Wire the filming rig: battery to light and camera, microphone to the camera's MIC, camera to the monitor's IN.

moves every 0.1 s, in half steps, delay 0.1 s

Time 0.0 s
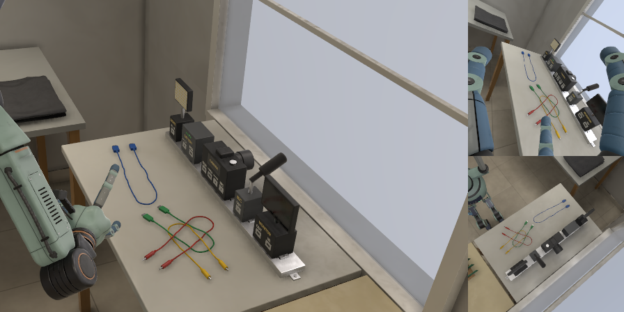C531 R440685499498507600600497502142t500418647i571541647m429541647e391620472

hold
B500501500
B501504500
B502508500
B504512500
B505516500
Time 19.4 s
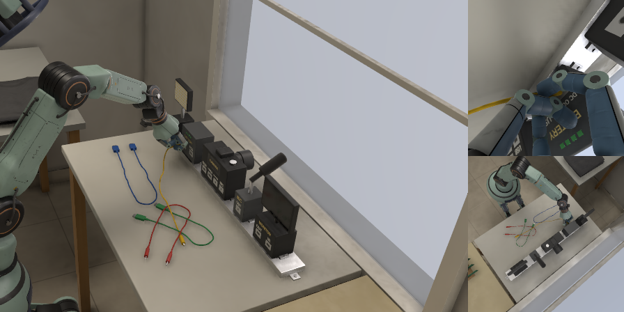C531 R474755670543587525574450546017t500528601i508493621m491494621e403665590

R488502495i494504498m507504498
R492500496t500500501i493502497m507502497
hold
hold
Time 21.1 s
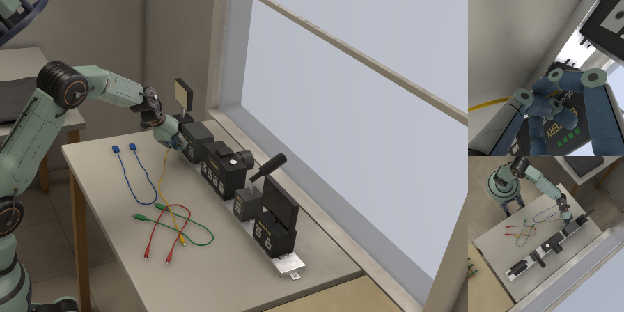C531 R476754671549583528570444544022t500528601i509489618m491489618e402664589

R482504491t500500499
R486502493t500500498i496500498m504500498
Rm505499496
Ri496500497m505500497
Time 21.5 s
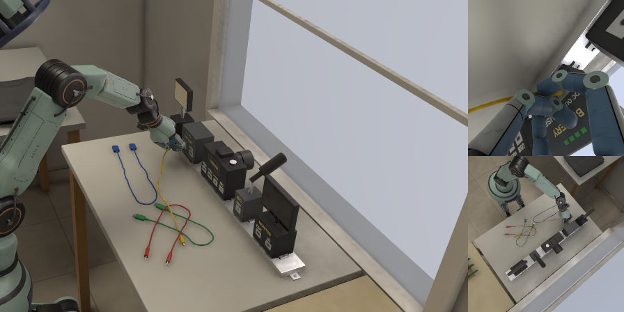C531 R473755669549583528570444543018t500528601i508493622m490494622e401663588

Ri496502498m504501498
R498500500500500502500t500500501i496502499m504502499
R496500498496500508500
R494500496491500516500
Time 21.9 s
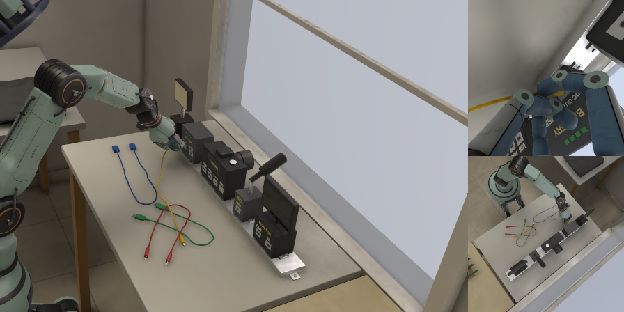C531 R473755669548583528571444544018t500528600i508493622m490494622e401663588

R490500494487500523500
R486500491485500527500
R480502491487500525500
R478506489489500522500
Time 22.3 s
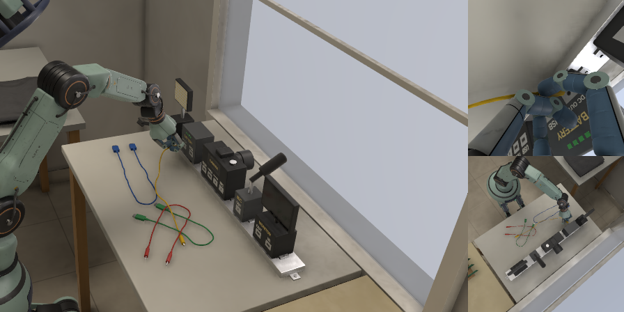C531 R470755668535591520578460548017t500528601i508494622m490495623e402665590

R480508489493500512500
R482510491
R488506493
hold
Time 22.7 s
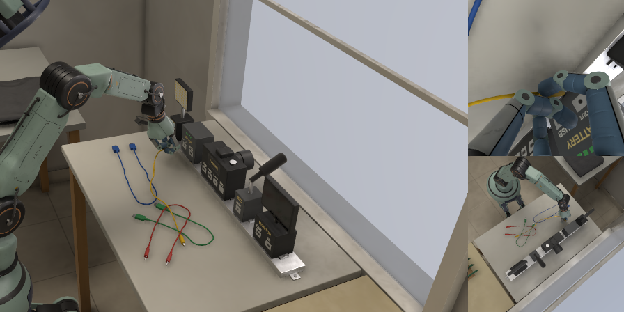C531 R465757665526595516581470549017t500528601i508494622m490495623e403665590

hold
hold
R506500502502504496500
R510498506504510490500
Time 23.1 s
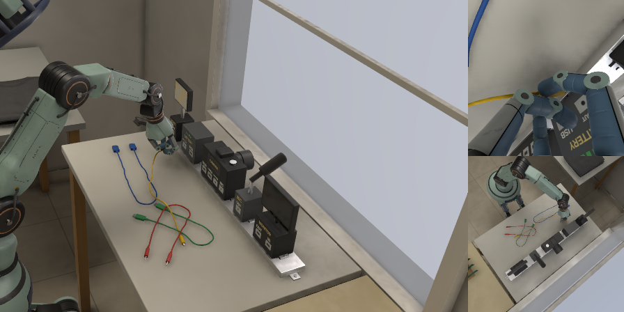C531 R465757665526595516582469549017t500528601i508494622m490495623e403665590

R514498511507516484500
R517496513509520478500
R519496513509520478500
R519498513509516482500
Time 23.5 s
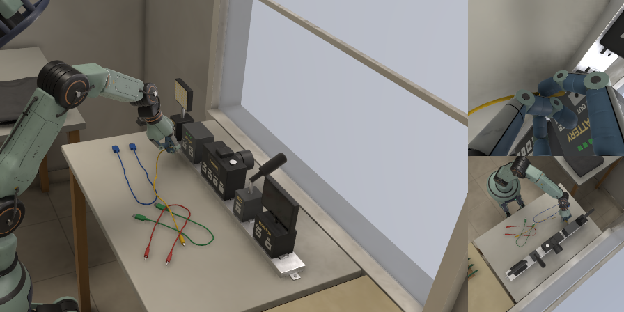C531 R469756667540590517582457537017t500528601i508494622m490495623e402665590

R517500513506510490500
R516500511504504494500
R516498509504500494500
R516498509504498492500
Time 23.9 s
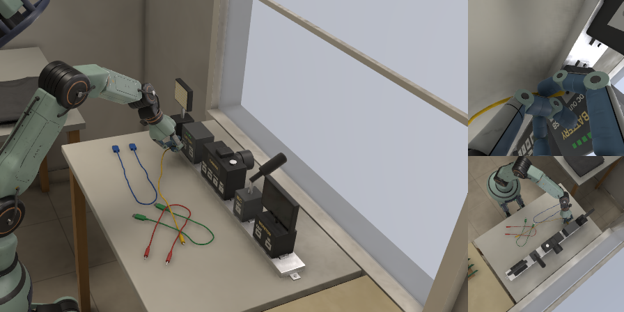C531 R473756670548586518581449530018t500528601i508493622m490494622e402666592

R520498509507500488500
R522500511507500486500t500500501i497504501m504504500
R524500511504500490500t500500499
R527504513504500494500i497505502
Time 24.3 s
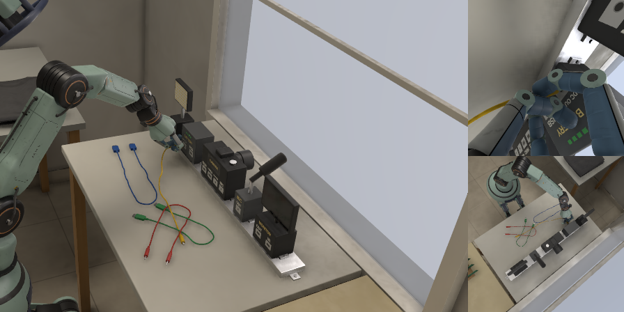C531 R475755671555581521576441528022t500528601i508488618m489489618e401665592

R531506515m503505503
R533506515
R533506513t500499499
R532510511
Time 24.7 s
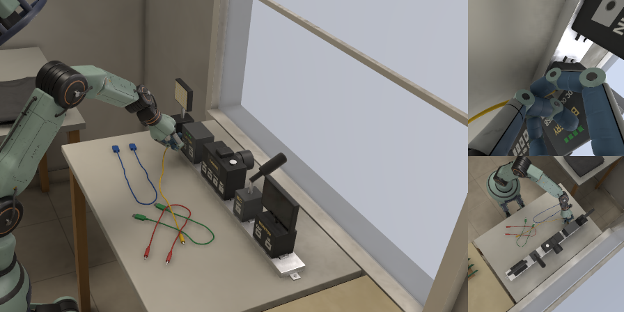C531 R475754672556580522575440527025t500528598i508486616m490487616e401666592

R524512507
R514512503
R506510498t500500506
R500508496t500500505
